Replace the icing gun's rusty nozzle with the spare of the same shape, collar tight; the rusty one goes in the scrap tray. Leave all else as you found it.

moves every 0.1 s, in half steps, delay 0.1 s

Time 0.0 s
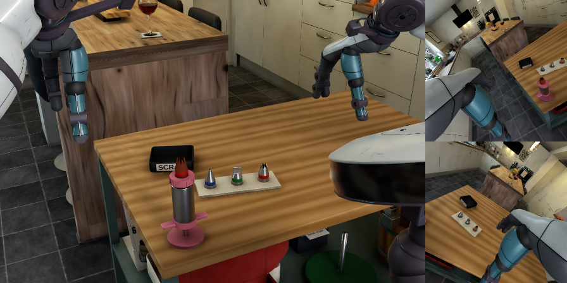C526 R564593492501600500461500592119t521486652i530630654m506630655e677590461 L443570427500600501540501408119t521514652i530370654m506370654e398580326

hold
R491500496500504500500t500503501i500497501m500496500 L502508502503500496500t500497501i500503501m500504500
R475500493500508500500t500507501i500493501m500493500 L503522507505498493500t500493501i500507501m500507500
R452502487500514500500t500510501i500490501m500490500 L502542513509496485500t500490501i500510501m500510500
R430504481500522500500t500511500i500490500m500489500 L503560519512494478500t500489500i500510500m500511500
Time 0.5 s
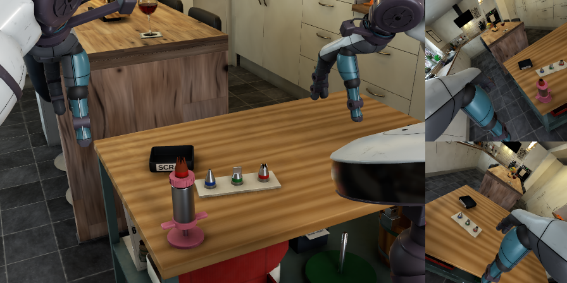C526 R561593491500600500464500593112t521492653i530624655m506625654e675589462 L444572428503600503541502409113t522509653i530376655m506375654e398582325

R413506474500530500500t500510500i500490500m500489500e410456538 L504572523515494472500t500490500i500510500m500511500
R403506472500534498500t500510500i500490500m500489500e403432531 L509578526518494469500t500490500i500510500m500511500
R401504472500534498500t500511500i500490500m500489500e393430527 L511580526518492467500i500510500m500511500
R400504469500534500500t500511500i500490500m500489500e387424518 L513582527518492467500t500494500i500504500m500505500
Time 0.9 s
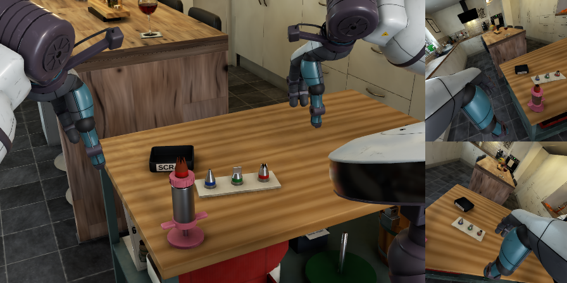C526 R544594486501600500485500599085t521505653i530610655m506611654e658580469 L446587434522597514545503411086t522496653i530389655m506389654e396591317

R400506469500536500500t500501500i500501500m500499500e384426511 L517582530520492467500t500495500i500504500m500504500
R402508470500536500500t500509500i500495500m500497500e379434506 L519582530520492467500t500497500i500501500m500501500
R401508472500534500500t500501500i500499500m500498500e379432496 L519582530520490467500t500490500i500506500m500504500
R401508472500534500500t500504500i500496500m500495500e378438490 L521582532520490467500t500499500i500501500m500501500
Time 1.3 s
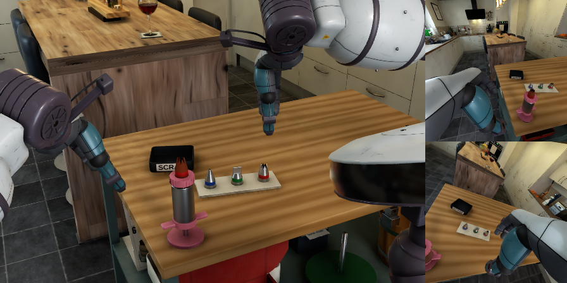C526 R524596480500600499511501599070t521513653i530604655m506605655e634566471 L450603440541587528551504414076t522490653i530394655m506394654e395601307

R402508470500534500500t500499500i500500499m500499500e376434479 L526578533520492467500t500494500i500503500m500502500
R402512470500534500500t500511499i500493499m500497499e374444475 L528578536521492465500t500503500i500498500m500499500
R401512472500534500500t500501500i500499500m500499500e374450469 L530574536521490465500
R401518472500536500500t500502500i500497500m500498500e375454461 L534576537520490467500
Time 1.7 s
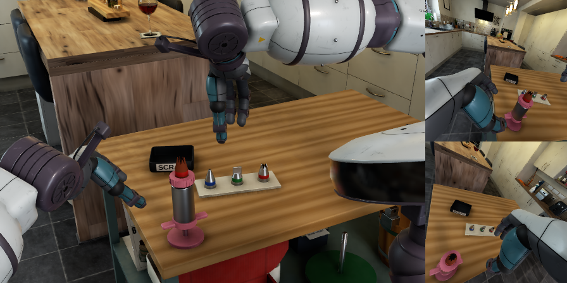C526 R503597474501600499535501594061t521519653i530600654m506601654e609553467 L456618448557571542557503418071t522487653i530396655m506396654e396607300

R409516473500534500500t500496500i500501500e383466460 L538566537518492469500
R421516475502530500500 L539556533517494473500
R442520483502522500500 L533542528514494478500
R461520491500514500500m500501500 L529530521509496485500
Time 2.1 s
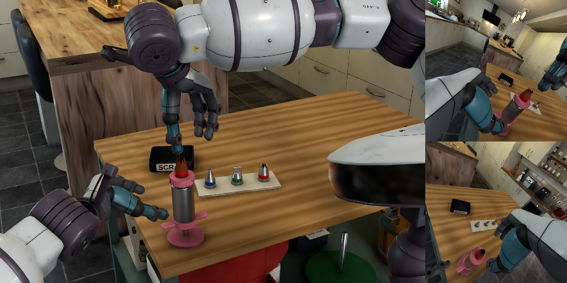C526 R486601468501600499556500583063t521516653i530600654m506600654e584546460 L464630456567552553561501421073t522489653i530395655m506395654e396612302

R482516497 L520516514506498491500
R494508497500502502500
hold
hold
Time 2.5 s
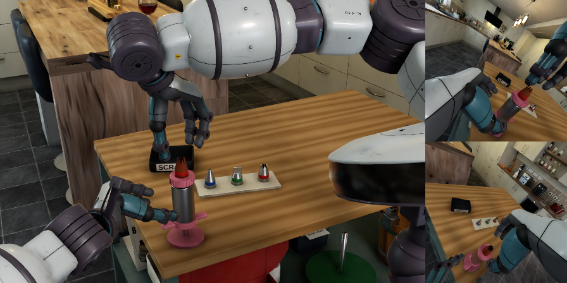C526 R482604468500600499560500580064t521516653i530600654m506601654e577548459 L467633458569546555562500422073t522489653i530395655m506395654e395615305

hold
R500500502
hold
hold
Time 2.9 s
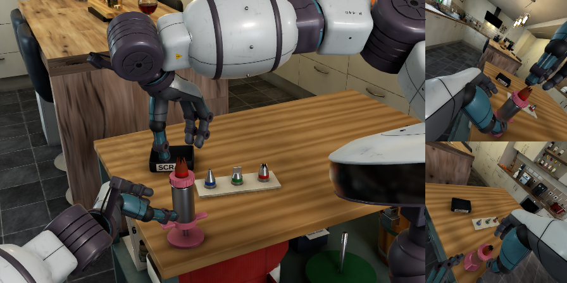C526 R482604467500600499560501580064t521516653i530600654m506601654e577548459 L467633458569547555562501422073t522489653i530395655m506395654e395615305

R500502500t500501500 L502500500
R499514504i500499500 L509504508
R499530508t500505500i500497500m500499500 L519510518t500498500i500501500m500502500
R500548512t500501500i500499500 L531518530t500495500i500504500m500505500e497508550
R500560512t500502500i500499500 L538524535
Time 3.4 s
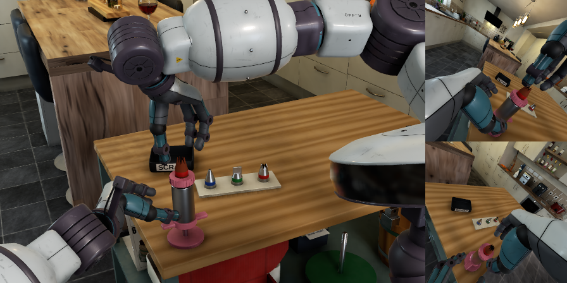C526 R482606468500600499560500580062t521517653i530599654m506600654e577550460 L469633460569546555562501422073t522489653i530395655m506395654e395616307

R501558508t500499500m500498500 L537522531t500495500i500504500m500505500
R500546502 L530520524t500496500i500504500m500505500
R498532500m500499500 L521514516t500496500i500505500m500505500
R498526498 L518510511t499497500i500505500m500505500
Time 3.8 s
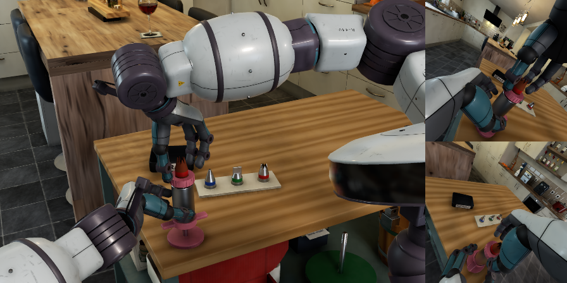C526 R482617470500600499560501580060t521518653i530598654m506599654e577555463 L476638466569547555562500422062t522483653i530400655m506402655e394619318

R500516500 L509506508t499496500i500505500m500505500
Li500506500m500505500
Lt500496500i500506500m500505500
L500500498t500496500i500506500m500505500
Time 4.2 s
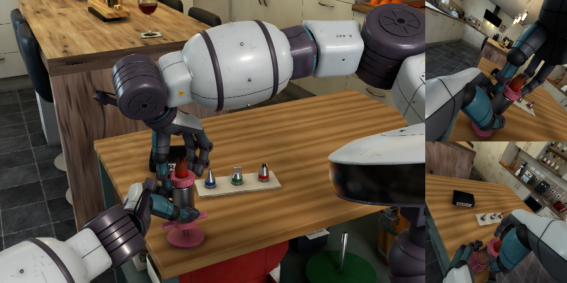C526 R481621470500600499559500580060t521518653i530598654m506598654e576557464 L478639468569546555562500422051t521479653i530406655m506408654e395621321

Lt500496500i500506500m500505500
Lt500501500i500506500m500505500
Rt500502500i500498500m500498500 Li500506500m499500500
R500500498500498500500t500505500i500495500m500495500e501492496 Lt501493499i500504499m500502499
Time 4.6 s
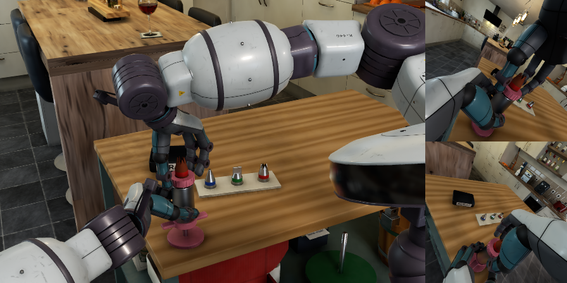C526 R481621470500600499559501580060t521518653i530598654m506598654e576557464 L478639468569546555562501422043t521477654i530413655m506413655e395621321

R501500496500496500500 Lt502479496i500510497m500505498
R501498496500496500500t500504500i500495500m500495500 Lt503467492i500517495m500509497
Rt500503500i500496500m500495500 Lt503467491i500520494m500510497
Rt500503500i500496500m500495500 Lt503467492i500521494m500511497
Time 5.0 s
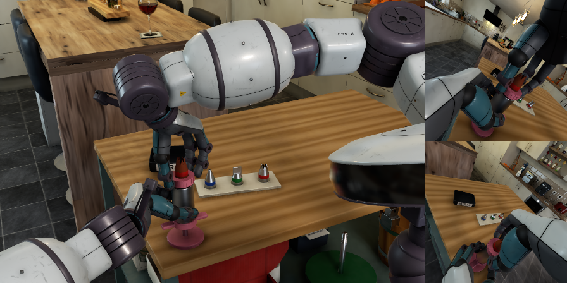C526 R482621469500600499558500581050t522522653i530593654m506593654e577556463 L478639468569547555562500422040t521475653i530415655m506414654e395621321

R500500500500496500500t500499500i500496500m500495500
R500500500500476500500i500496500m500495500
R500500500500452500500t500505500i500498500m500499500 Lt503468491
R500500500500422500500t500515498i500494499m500498499
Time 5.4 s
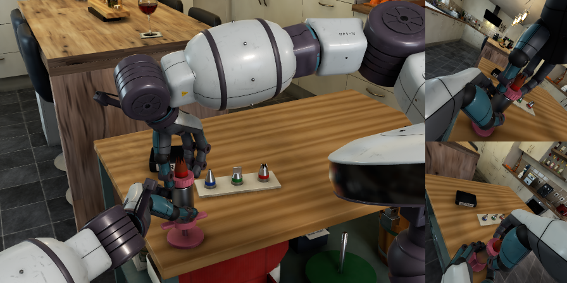C526 R481621469500600499552500585046t522522653i530589654m506588655e578556464 L478639468569547555562500422039t522474653i530415655m505414654e395621321

R498500500500400502500t501524495i500489497m500496498e593510527
R500498498502388502500t501524495i500487497m500494498
R500496498501386504500t502524495i500485497m500491498
R502498500499390504500i500484497
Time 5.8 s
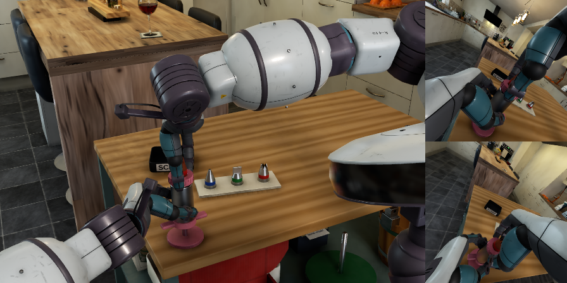C526 R481621469502600500490500600042t522526653i530589654m506588654e594558469 L478639468569547555562500422039t522474653i530415655m505414654e395621321

R502498502499396504500e598562530
R502496500500402502500
R500496498500406502500t501520496i500487497m501493498
R500498500497424504500t500508499i500494499m500497499e544554516
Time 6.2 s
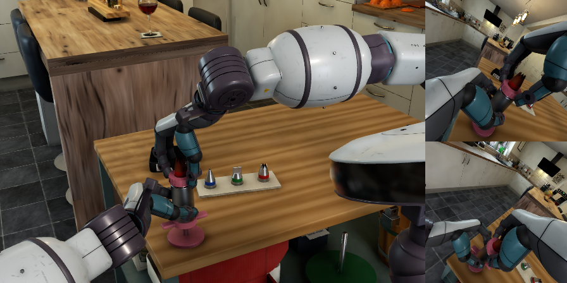C526 R481621469502600501425501566042t522525653i530589655m505588655e613569475 L478639468569547555562500422039t522474653i531415655m505414654e395621321

R500498502497444504500t500499500i499500500m499500500
R500496500497464504500i500501500m500501500
R500496500500478502500i500501500m500501500
Rt500500499i500501500m500501500
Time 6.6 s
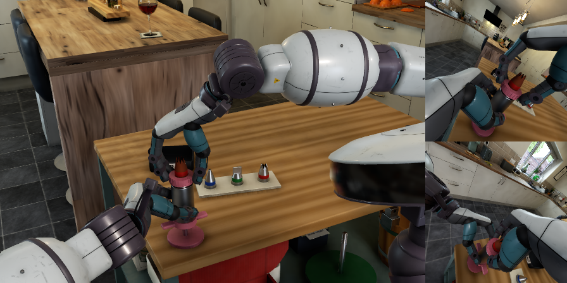C526 R481621468501600501404500529045t522523653i530590655m505588655e619578478 L478639468569547555562501422039t522474653i531415655m505414654e395621321

Rt500498500i500502500m500502500
R498500500498500500500t500495500i500506500m500507500
Rt499493500i500507500m500509500
Rt499496500
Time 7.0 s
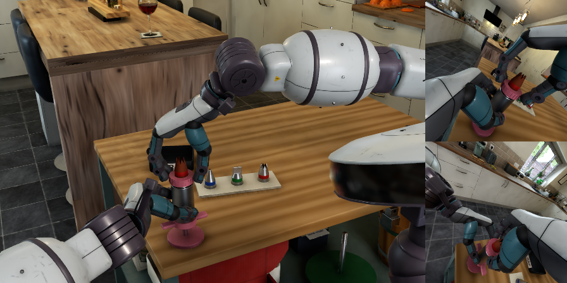C526 R481621468500600501403500525050t522521653i530593655m505592655e619579478 L478639468569547555562501422039t522474653i531415655m505414654e395621321

Rm501503500
Rt500501500
R500500500500516500500
R500500500500538500500
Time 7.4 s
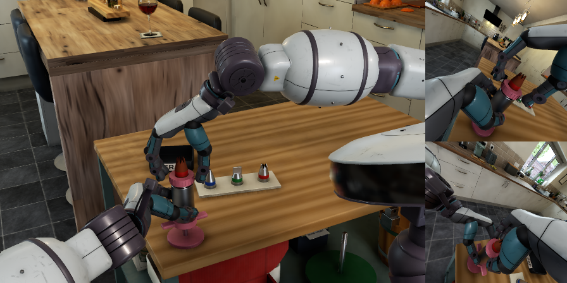C526 R481621468501600500403500525060t521517653i530598655m506598655e619579478 L478639468569547555562501422039t522474653i531415655m505414654e395621321

R500500498500562500500e478488498
R500502500500580500500e459496501
R498502502500592500500 Lt502468491m501512496
R498500502500602498500
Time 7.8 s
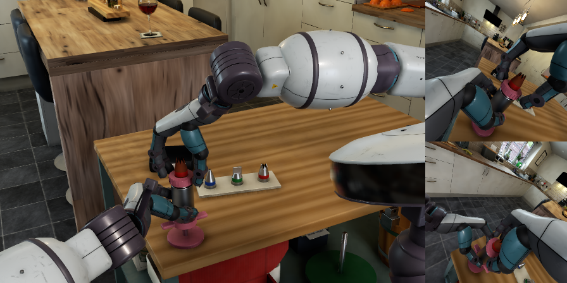C526 R481621469500600500420501560060t521518653i530598655m506598655e615577477 L478639468569547555562501422039t522474653i531415655m505414654e395621321

R498500500500608498500
R498502498501612496500
R500502500501614496500e384454467
R500502500501616496500e387438453
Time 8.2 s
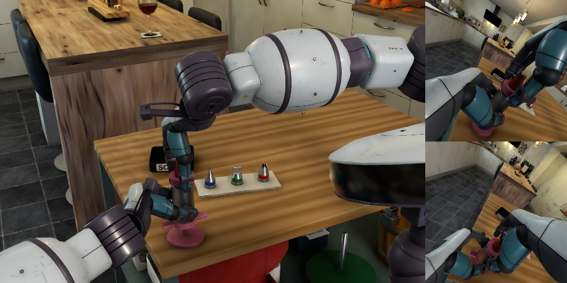C526 R481621469499600498482501598060t521518653i530598655m506598655e598568474 L478639468569547555562500422039t521474653i531415655m506414654e395621321

R502500502501616496500e394438446
R502500500501616494500e400434437
R502500500499616496500e408458447
R502498500499616496500e418464448
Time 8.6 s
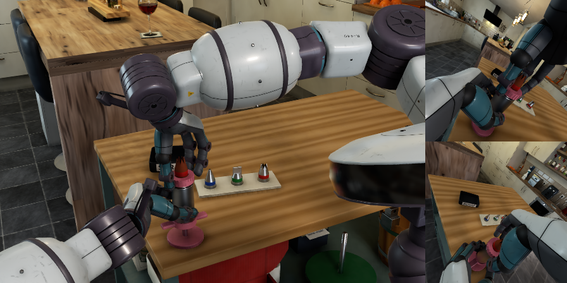C526 R482621469499600499560502580060t521518653i530598655m506598655e577556464 L478639468569547555562500422039t521474653i531415655m506414654e395621321

R502502500499616496500e428468448
R502500498498616498500e442470453
R500498498498614498500t500503501i500497500m500497500e460494474
R500498498498614498500t500505501i500495500m500494500
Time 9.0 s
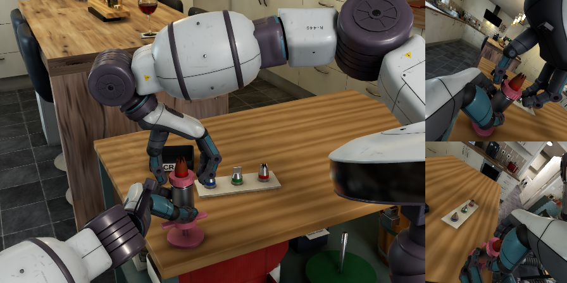C526 R482621470499600500598501521060t521518653i530598655m506598655e563549454 L478639468569547555562500422039t521474653i531415655m506414654e395621321

R500500500498610500500t500505500i500495500e498516510
R502502500496594499500t500505500i500494500m500494500
R502498500496570499500t500500499i500494500m500494500e525526529
R500498500498538502500i500494500m500494500
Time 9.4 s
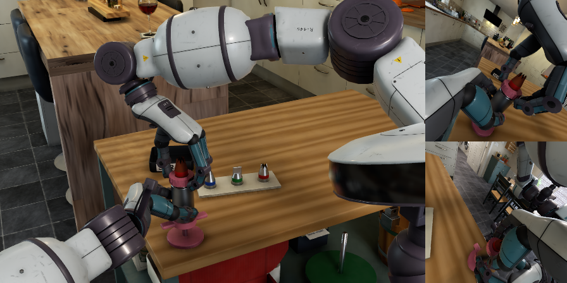C526 R482621469499600501584501445050t521522654i530593655m506593655e562551454 L478640468569547555562500422039t521474653i531415655m506414654e395621321

R500500500i500494500m500494500
Ri500500499m500494500
R498500498498500500500t501505500i500497499m500499499
Rt501511499i500495499m500499499
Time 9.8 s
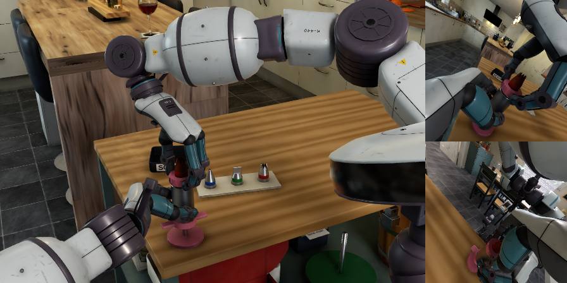C526 R483621469499600500569501427045t521520653i530588655m506586655e565554457 L478639468569547555562500422039t521474653i531415655m506414654e395621321

Rt501515498i500491498m500497498
R500500500500492500500
R500500500500470500500t501514498i499490498m500495498
R500500500500444500500
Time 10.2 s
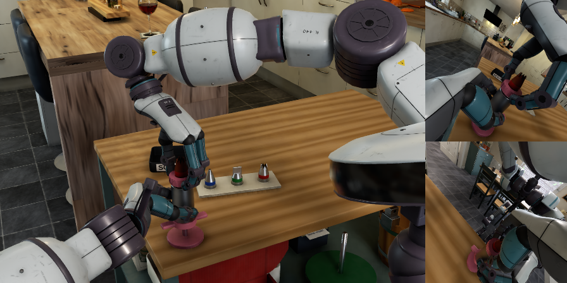C526 R482621469500600500570500428043t521523653i530587654m506586655e564554457 L478639468569547555562500422039t521474653i531415655m506414654e395621321

R498500500502420500500e476476473
R498500502502402500500e484462467
R498500500502394500500
R498500500502394500500e516470489
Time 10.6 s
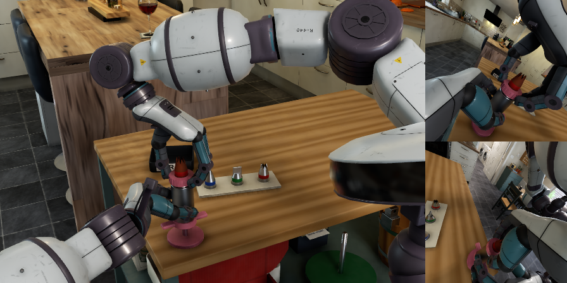C526 R482621469499600499596501472043t522523653i529587654m506586654e561551453 L478639468569547555562500422039t521474653i531415655m506414654e395621321

R498500502502394500500
R498500502502394500500e547468500
R496500499502392500500
R496498499502392502500
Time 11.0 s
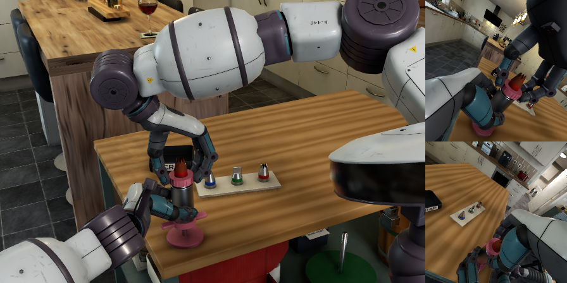C526 R482621470500600499589500545043t522523653i529588654m506586654e566545452 L478639468569547555562500422039t521474653i531415655m506414654e395621321

R498498498500394502500e586510540
R498500500500394502500e597542560
R498498500500394502500e603562568
R498498500499396504500t499513498
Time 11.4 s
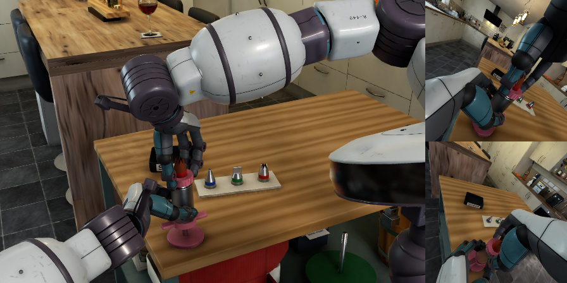C526 R481621469502600499533500594043t522523653i529588654m506586654e582547460 L478639468569546555562500422039t522474653i531415655m506414654e395621321

R500498500499396504500
R500496498499396504500
R500496498499398504500e600556532
R500496500497400504500
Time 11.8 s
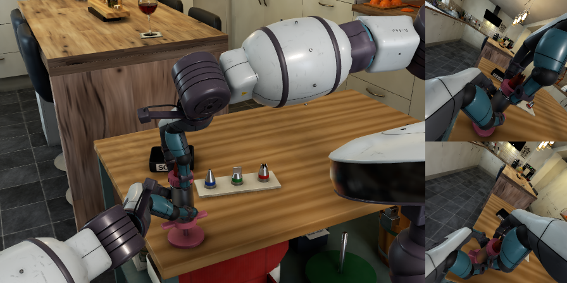C526 R481621469502600501460500592043t521523653i529587654m506586654e603558470 L478639468569546555562500422039t522474653i531415655m506414654e395621321

R500496500498406502500
R500496502497416504500t500510499i500493499m500497500
R500496502497436504500t500503500i500498500m500499500e534550516
R502496502497454504500t500499500i500501500m500500499
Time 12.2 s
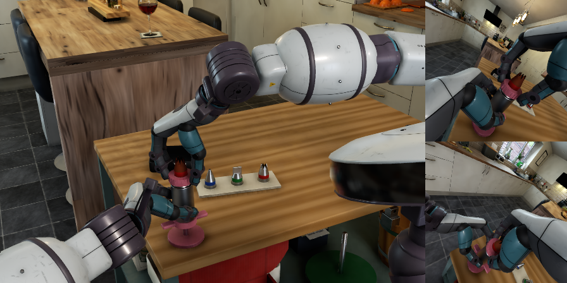C526 R481621468502600501412501547043t520523653i529587655m506586654e616570475 L478639468569547555562501422039t522474653i531415655m506414654e395621321

R500496498498472502500m500501500
Ri500501500m500501500
R500500500498516500500t500499500i500501500m500502500 Lt503468491i498522493m501512496
R500500500500544500500t500497500i500504500m500504500 L500500500
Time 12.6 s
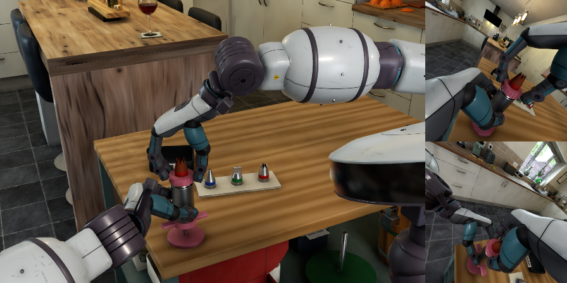C526 R481620469500600501403500526046t521521653i529589655m506587655e619576477 L478639468569547555562500422039t522474653i531415655m506414654e395621321

R498500498500568500500t500494500i500508500m500509500e468490498
R498500500500584500500t501494500i500508500m500510500e446520508
R498504502498596500500t501498500m500507500e428506503
R499502504498606498500t501501500
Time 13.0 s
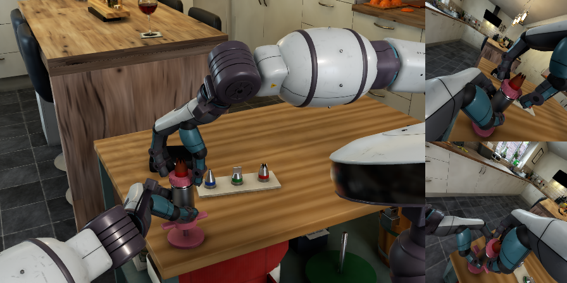C526 R481620468500600500418500557056t521517653i529595655m506593655e614575477 L478639468569547555562501422039t522474653i529415655m506414654e395621321

R500500500500612498500t500502500
R498500498503614496500t500502500
R498502500501614496500e386436457
R500504500501616496500e389434449
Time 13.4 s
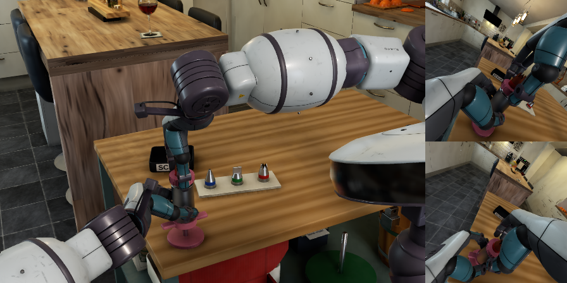C526 R481620469499600499488501599060t521517653i529598655m506598654e596568473 L478639468569547555562501422039t522474653i529415655m506415654e395621321

R504500501501618496500e397434442
R504500499501616496500e403448444
R502498500501616496500e410456445
R502500500499616496500e419460444
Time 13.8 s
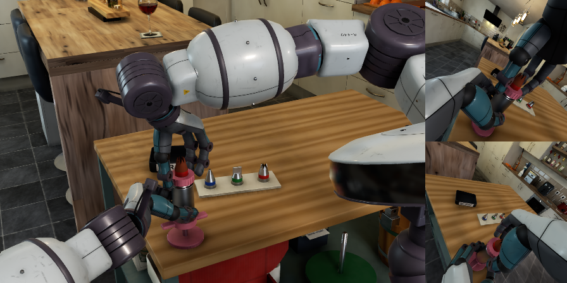C526 R482621469499600499564502577060t521518653i529598655m506598654e576556463 L478639468569547555562501422039t522474653i529415655m506415654e395621321

R502500500499616496500e429462444
R502500498499616496500e443476455
R502498498498616498500t500504500i500496500m500496500e463496479
R502498500498618498500t500505500i500495500m500495500
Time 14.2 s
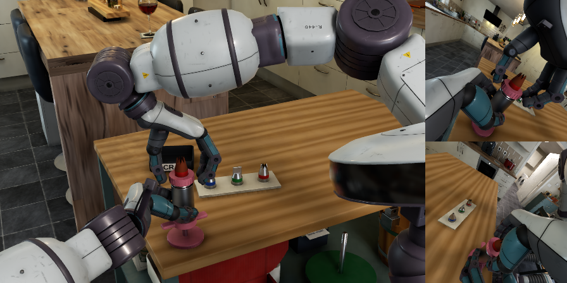C526 R482621469499600499599501516060t521518653i529598655m506598654e563549453 L478639468569547555562501422039t522474653i529415655m506415654e395621321

R502498500498608498500t500505500i500495500m500495500
R502500500498588500500t500504500i500494500m500495500
R502500498498560500500t500504500i500494500m500495500e526522527
R500498498498530500500t500499500i500494500m500495500
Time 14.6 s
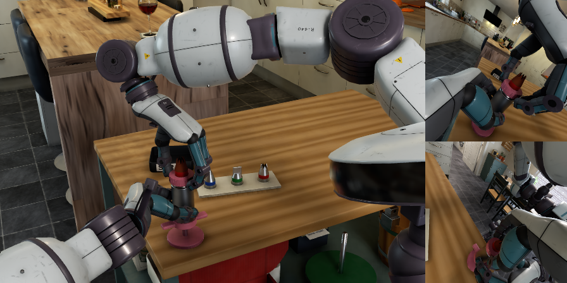C526 R482621469499600501578501437049t521522653i529592655m506592654e562551455 L478639468569547555562501422039t522474653i529415655m506415654e395621321

Ri500499500m500495500
Rm500495500
R500500500m500495500
R500500502500486500500t501502500i500498500m500499500
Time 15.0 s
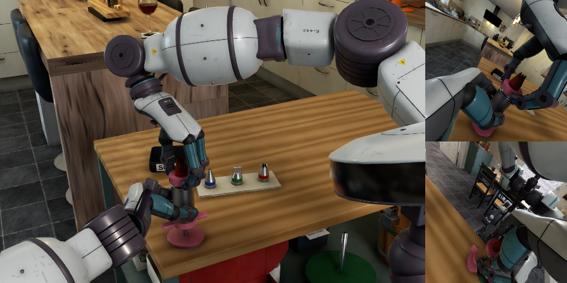C526 R482620469500600500569500427046t521521653i529589655m506586655e564554457 L478639468569547555562501422039t522474653i529415655m506415654e395621321

R500500502500464500500t501507499i500495499m500499499
R500500500500436500500t501512499i500492499m500498499e481492484
R498500500500412500500t500514498i500490498m500496499e481472470
R498500502502400500500e487462469
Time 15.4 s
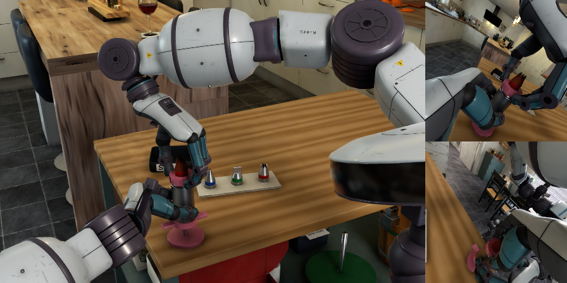C526 R483620469499600499584500446043t522523653i529588655m506585654e562553456 L478639468569547555562501422039t522474653i529415655m506415654e395621321

R498500502502396500500t500514498i500489498m501494499
R498500502502394500500e522470490
R498500502502394500500
R498500500504394503500e552470503
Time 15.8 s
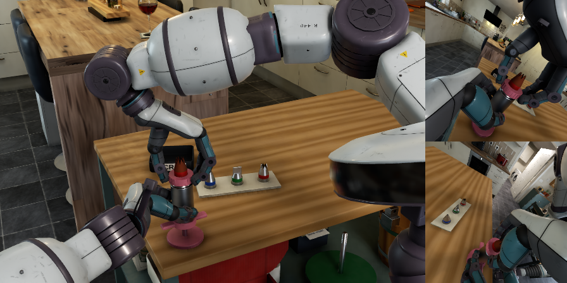C526 R482620469500600498599500515042t521524653i530588655m506585655e563547452 L478639468569547555562501422039t522474653i529415655m506415654e395621321

R496498499502394502500
R496500499502394502500
R496498499502394502500e589518547
R498498500499394504500e600552567
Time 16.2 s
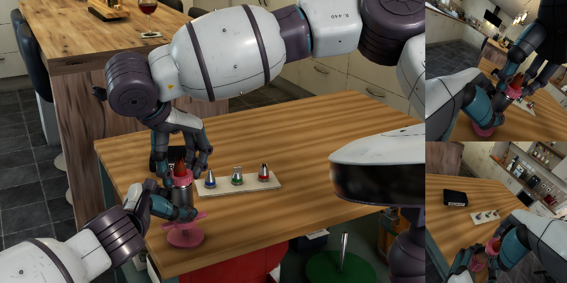C526 R482620469501600499569500573042t521523653i530588655m506585655e574543454 L478639468569547555562501422039t522474653i529415655m506415654e395621321

R500500502499396504500e606562566
R500498502499396504500
R498496498499394504500
R499496496499396504500 Lt501468491i500521494
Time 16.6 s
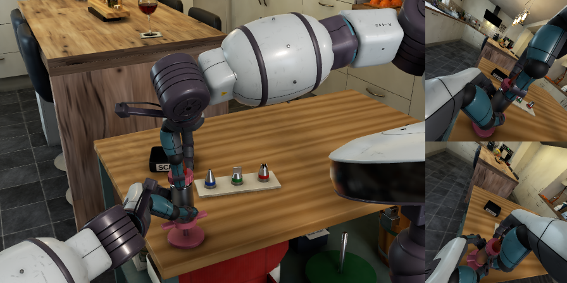C526 R481620469502600500491500600042t521523653i530587655m506585655e594553466 L478639468569547555562501422039t522474653i529415655m506415654e395621321

R500498498499398504500e596558532
R500498500498402502500
R500496500498410502500
R500496500497422504500t501508499i500494499m500497499
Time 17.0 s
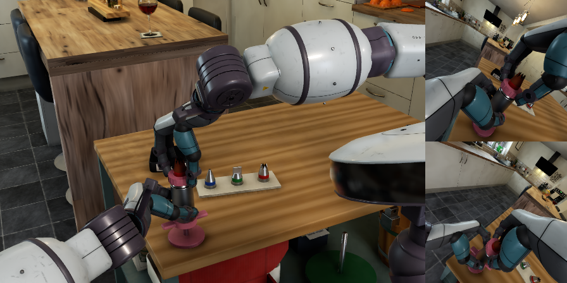C526 R481620469502600501427501568042t521523653i530587655m506585655e613564473 L478639468569546555562501422039t522474653i530415655m506415654e395621321

R500496502497440504500t500501500i500499500m500499500
R500496500498460502500t500499500i500501500m500501500
R500496500498476502500e507518505
R500498500498498502500t499500500i500501500m500501500
